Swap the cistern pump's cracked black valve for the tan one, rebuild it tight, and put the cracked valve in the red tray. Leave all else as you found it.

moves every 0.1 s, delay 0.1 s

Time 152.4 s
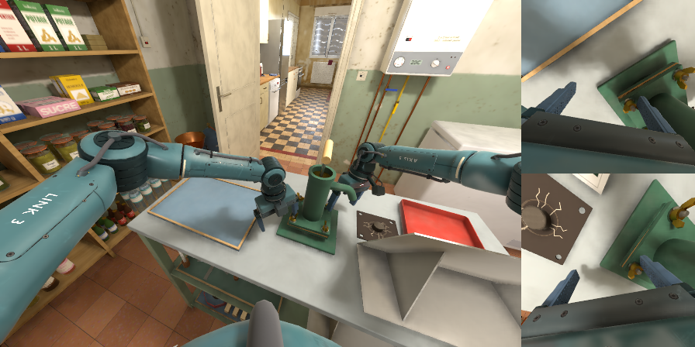C536 R572619359483598494410482461110e603540295 L514617345516598509590482539109e439540313

hold
L508500491
L508500489e502499500
Le502499500
hold
hold
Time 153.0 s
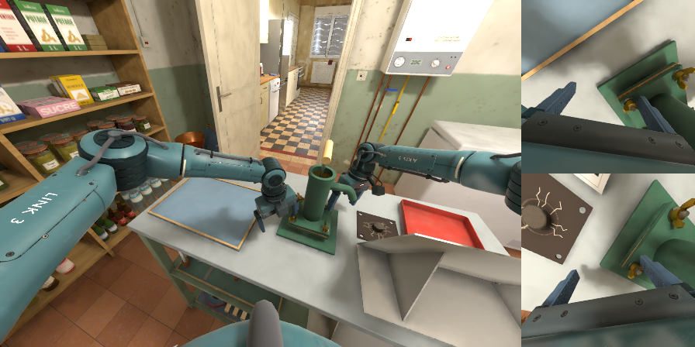C536 R572619359483598493410482461109e603540295 L514618344516598510590482540109e439539313

R496497503 L505499495
R499495499 L503497500
R501487497 L501489502
R506480498501503501478 L497481502
R521483499501502497500e508488492 L487476503e485485498
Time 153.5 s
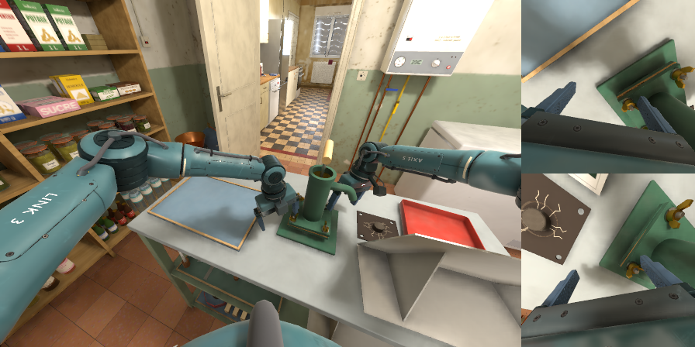C536 R572616358482598496409482462110e605539293 L515616345517598508591482537110e439539313

R536491499501501494464e509489490 L477477503
R549502494502500493500 L467477504
R554511485502500493470 L461478504
R550515471501500491500 L459478504
R539513464501500491500 L461479503
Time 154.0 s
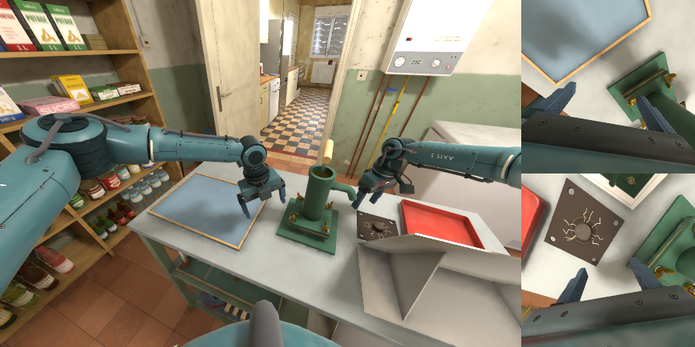C536 R592614354491600499407492463072e612535286 L501603347518598508591481536110e426531311

R520507475501500495500 L476487501
R507502491 L491496500
R501501499
hold
R500502500
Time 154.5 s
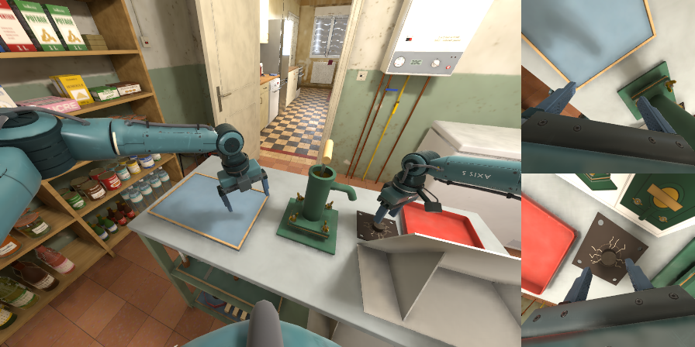C536 R602617344500600500407500463060e620535276 L490597347518598507591481536110e416529308

R500511500
R499521499
R499523499e499513503
R499520500e499512502
R500517500
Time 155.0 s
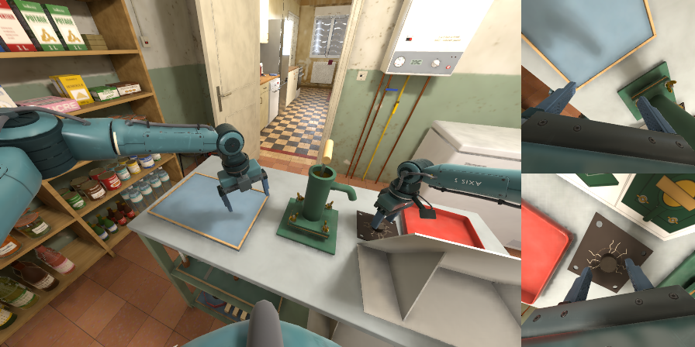C536 R602624344500600499407499463060e619539278 L490598347518598507591481536110e416529308

R500515500501500499490
R500510500
R499503500500500500500
hold
R500499500500500500474
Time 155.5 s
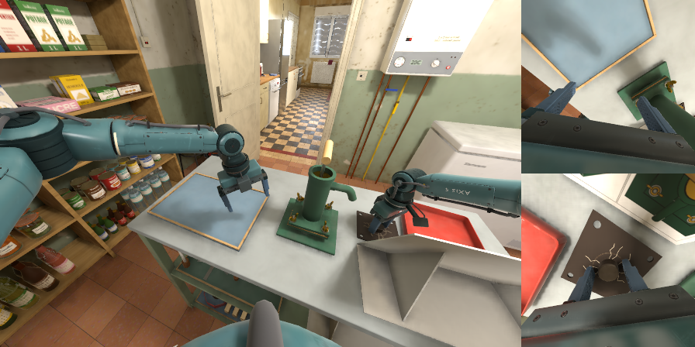C536 R602631344500600500407500463050e618542279 L490598347518598507591481536110e416529308

hold
R500500500
hold
R500498500
R500486500
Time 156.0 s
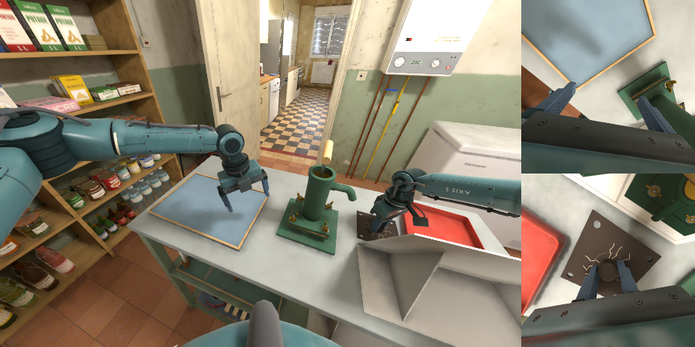C536 R602631344500600500407500463033e618542279 L490598347518598507591481536110e416529308

R503473500
R516472499
R532482497
R547492496
R555497496500501500500
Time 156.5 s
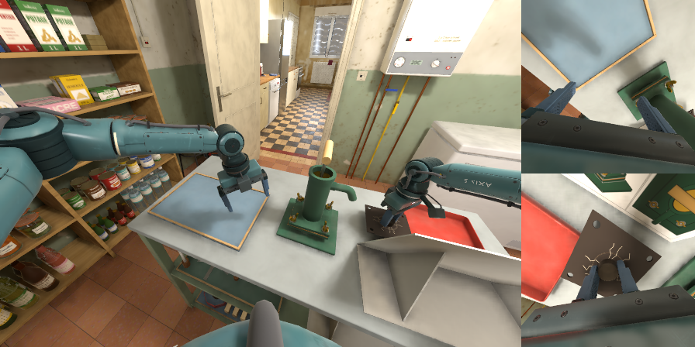C536 R609621343500600500407500463033e622539274 L490598347518598507591481536110e416529308

R559499495
R559500495
R560500495
R556500495
R534499497
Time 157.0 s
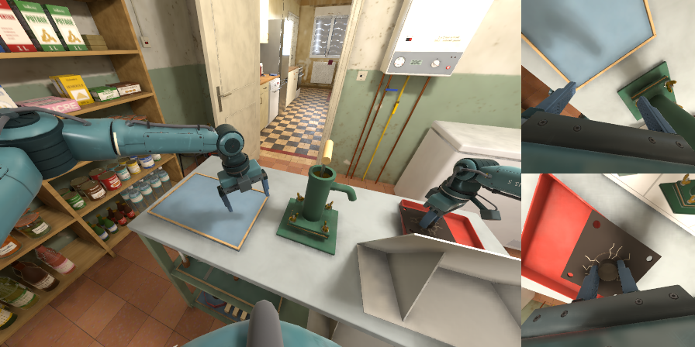C536 R640621340500600500407500464033e623542271 L490598347518598507591481536110e416529308

R512499499
L500500500
hold
hold
L500500500
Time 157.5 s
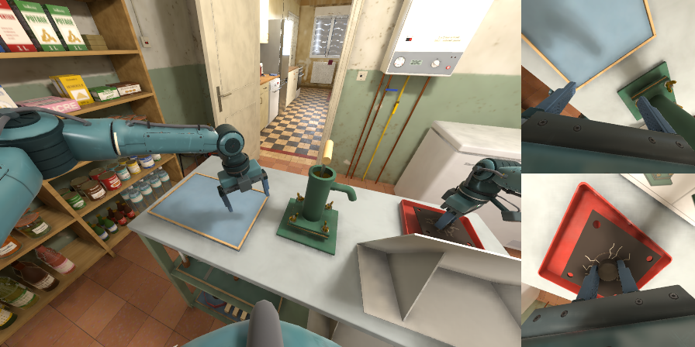C536 R649621340500600500407500464033e622544273 L490598347518598507591481536110e416529308

Re499495502 Le500501500
Re497491504 Le501498500
R500499501e496491504
Re497490504
R500499500e496491504
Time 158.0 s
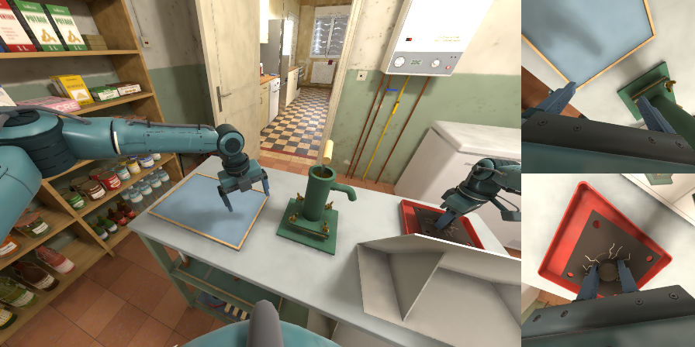C536 R649621340500600500407500464033e622542274 L490598348518598507591481536110e416529308

R500499500e495489507
Re496491504
hold
hold
hold
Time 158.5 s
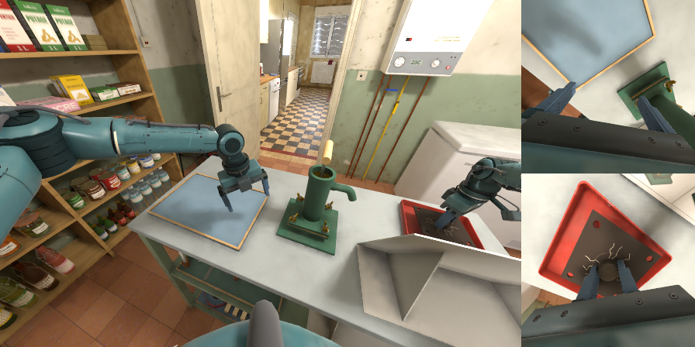C536 R649621340500600500407500464033e620538276 L490598348518598507591481536110e416529308

R500499500
hold
R500500500
R500511500
R500522500
R500523500e499516503
R500517500501500499515e499515500
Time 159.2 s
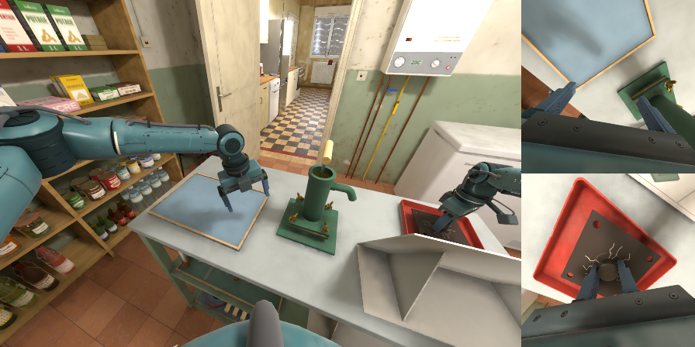C536 R649625340500600499407499464033e619541278 L490598348518598507591481536110e416529308

R500509500
R500502500500500500500
hold
R500499500500500500511
R499486499
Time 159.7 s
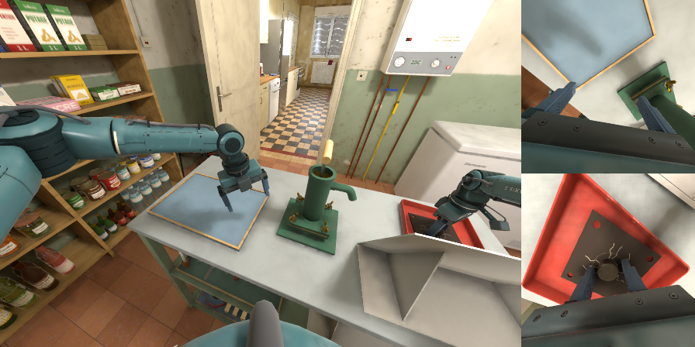C536 R649630340500600500407500464048e619544278 L490598348518598507591481536110e416529308

R499471497500500500503e511489485
R496462491e517489474
R494460485
R492458481
R491460479499500501500
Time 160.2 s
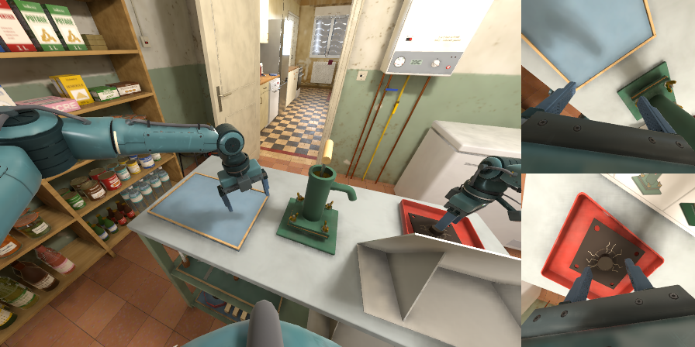C536 R648617337501600500407501464060e625539267 L490598348518598507591481536110e416529308

R494475486
R498492495
R499500499
hold
hold
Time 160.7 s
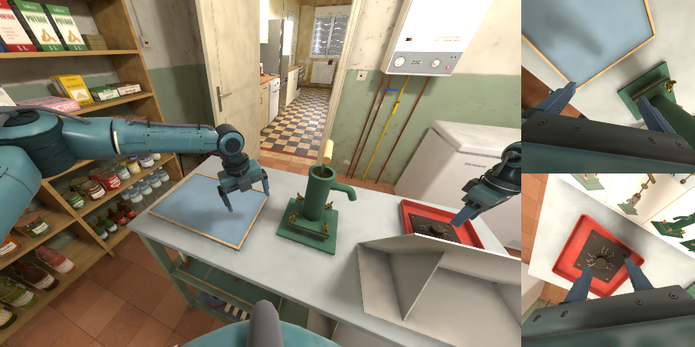C536 R645604331500600500407500464060e629535258 L490598347518598507591481536110e416529308

hold
hold
hold
hold
hold
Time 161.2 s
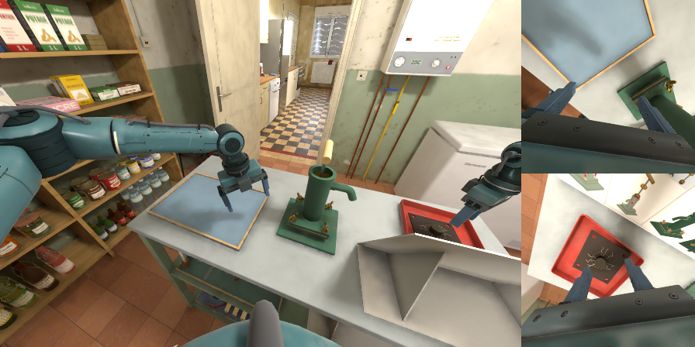C536 R645604331500600500407500464060e629535258 L490598348518598507591481536110e416529308

hold
hold
hold
hold
hold
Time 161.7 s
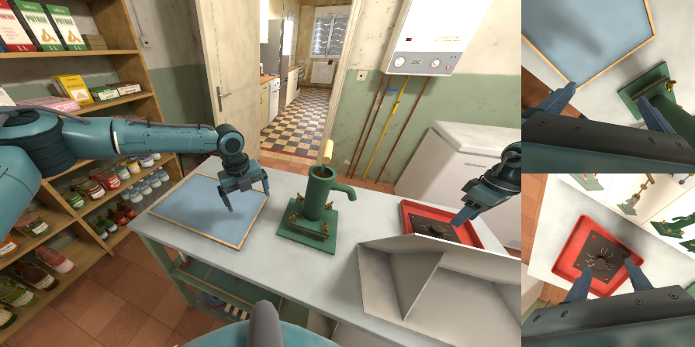C536 R645604331500600500407500464060e629535259 L490598348518598507591481536110e416529308

done
